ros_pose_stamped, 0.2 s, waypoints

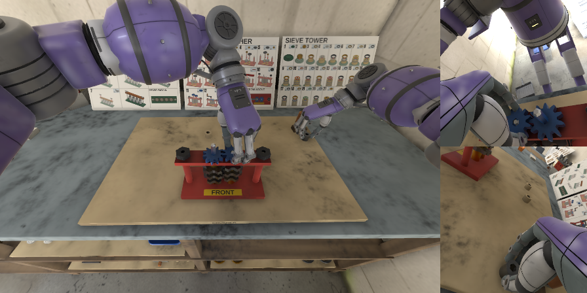R 617 -314 37, 0 0 -100, 15 99 0, 19, tips 15 29 124, 24 62 126, 6 63 126, -10 40 66. L 430 -29 150, 1 0 -100, 91 42 1, 35, tips 15 -23 124, 23 -72 125, 6 -73 125, -10 -43 56. Base. Head 0 45. Camera 186 0 407, 71 0 -71, 0 -100 0
right_pose: {position: {x: 0.6169, y: -0.3139, z: 0.0369}, orientation: {x: -0.075, y: -0.997, z: -0.002, w: 0.003}}
right_gripper: {position: 0.0188}
right_thumb: {thumb_x: 0.0149, thumb_y: 0.0289, thumb_z: 0.1244}
right_index: {index_x: 0.0239, index_y: 0.0624, index_z: 0.1257}
right_middle: {middle_x: 0.0063, middle_y: 0.0630, middle_z: 0.1259}
right_ring: {ring_x: -0.0100, ring_y: 0.0401, ring_z: 0.0663}
left_pose: {position: {x: 0.4305, y: -0.0288, z: 0.1504}, orientation: {x: 0.539, y: 0.842, z: 0.002, w: 0.002}}
left_gripper: {position: 0.0346}
left_thumb: {thumb_x: 0.0150, thumb_y: -0.0229, thumb_z: 0.1240}
left_index: {index_x: 0.0229, index_y: -0.0724, index_z: 0.1251}
left_middle: {middle_x: 0.0059, middle_y: -0.0726, middle_z: 0.1245}
left_ring: {ring_x: -0.0099, ring_y: -0.0430, ring_z: 0.0559}
base: {forward: 0.0000, left: 0.0000, turn_left: 0.000}
head: {pan: -0.001, tilt: 0.786}

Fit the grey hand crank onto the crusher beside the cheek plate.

right_pose: {position: {x: 0.6161, y: -0.3142, z: 0.0365}, orientation: {x: -0.075, y: -0.997, z: -0.001, w: 0.002}}
right_gripper: {position: 0.0016}
right_thumb: {thumb_x: 0.0178, thumb_y: 0.0547, thumb_z: 0.1148}
right_index: {index_x: 0.0218, index_y: 0.0515, index_z: 0.1217}
right_middle: {middle_x: 0.0054, middle_y: 0.0508, middle_z: 0.1207}
right_ring: {ring_x: -0.0100, ring_y: 0.0401, ring_z: 0.0633}
left_pose: {position: {x: 0.4305, y: -0.0286, z: 0.1456}, orientation: {x: 0.536, y: 0.844, z: 0.000, w: -0.002}}
left_gripper: {position: 0.0207}
left_thumb: {thumb_x: 0.0173, thumb_y: -0.0486, thumb_z: 0.1160}
left_index: {index_x: 0.0224, index_y: -0.0595, index_z: 0.1221}
left_middle: {middle_x: 0.0050, middle_y: -0.0608, middle_z: 0.1207}
left_ring: {ring_x: -0.0099, ring_y: -0.0421, ring_z: 0.0559}
base: {forward: -0.0003, left: -0.0001, turn_left: 0.000}
head: {pan: -0.005, tilt: 0.786}
